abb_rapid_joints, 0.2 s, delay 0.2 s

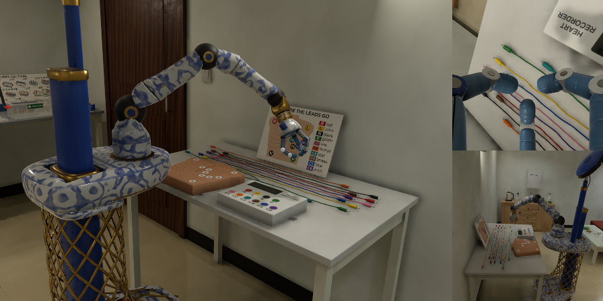R joints 30 49 -1 76 -44 48 -86, 528 -433 184, -6 -58 -81, 9 81 -58, 24, tips 0 -20 133, 17 10 133, -17 10 133. Torso joints 590. Base. Camera -717 -1221 614, 70 66 -28, 69 -72 3
MoveAbsJ [30.1,49.0,-1.0,76.0,-44.1,48.2,-85.8], vmax, fine, tool0;
g_MoveTo 24.1;
Set_thumb [0.0,-20.0,132.6];
Set_index [17.4,9.9,132.7];
Set_middle [-17.4,9.9,132.6];
Set_torso [590.4];
Set_base [0.0,0.0,0.0];

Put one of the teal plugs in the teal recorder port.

MoveAbsJ [28.4,57.9,-2.6,72.0,-45.6,44.4,-81.6], vmax, fine, tool0;
g_MoveTo 23.9;
Set_thumb [0.0,-20.1,132.7];
Set_index [17.5,10.0,132.8];
Set_middle [-17.6,10.0,132.8];
Set_base [0.0,0.2,0.0];
